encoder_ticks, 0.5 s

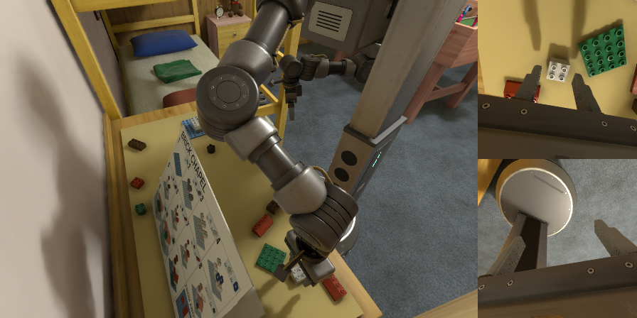R joints -2 -4 -53 97 -9 -110 20, 231 16 21, -11 -14 -98, 67 -74 3, 110. L joints -36 63 -119 80 65 -17 -21, -263 540 47, 0 0 -100, 97 -26 0, 49. Torso joints 856. Base. Camera -339 788 665, 54 -43 -72, -64 -77 -1
2029,2004,1443,3156,1944,796,2278,110,1635,2768,698,2954,2784,1856,1804,49,856,0,0,2048

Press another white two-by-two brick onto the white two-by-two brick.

2029,2004,1443,3156,1944,796,2278,110,1644,2749,711,2914,2753,1860,1831,49,856,0,0,2048
